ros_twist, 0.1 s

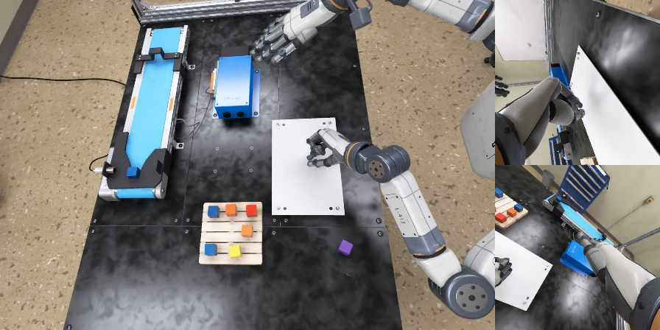R 528 -111 225, 0 0 -100, 100 0 0, 28, tips 56 104 75, 26 140 101, 5 153 102, -17 145 98, -40 123 85. L 503 55 49, 68 8 -73, -5 100 6, 0, tips 15 -38 124, 17 -55 126, 7 -44 75, -10 -40 66, -21 -39 60. Camera 562 393 753, 13 -42 -90, -99 -4 -13

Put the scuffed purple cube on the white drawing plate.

right_twist: {linear: {x: 0.000, y: -0.001, z: 0.000}, angular: {x: 0.00, y: 0.00, z: 0.00}}
right_gripper: {position: 0.029}
right_thumb: {thumb_x: 0.000, thumb_y: 0.000, thumb_z: 0.000}
right_index: {index_x: 0.000, index_y: 0.000, index_z: 0.000}
right_middle: {middle_x: 0.000, middle_y: 0.000, middle_z: 0.000}
right_ring: {ring_x: 0.000, ring_y: 0.000, ring_z: 0.000}
right_little: {little_x: 0.000, little_y: 0.000, little_z: 0.000}
left_twist: {linear: {x: -0.041, y: 0.116, z: 0.068}, angular: {x: 0.09, y: 0.15, z: -0.32}}
left_gripper: {position: 0.026}
left_thumb: {thumb_x: 0.000, thumb_y: 0.000, thumb_z: 0.000}
left_index: {index_x: 0.000, index_y: 0.000, index_z: 0.000}
left_middle: {middle_x: 0.000, middle_y: 0.000, middle_z: 0.000}
left_ring: {ring_x: 0.000, ring_y: 0.000, ring_z: 0.000}
left_little: {little_x: 0.000, little_y: 0.000, little_z: 0.000}
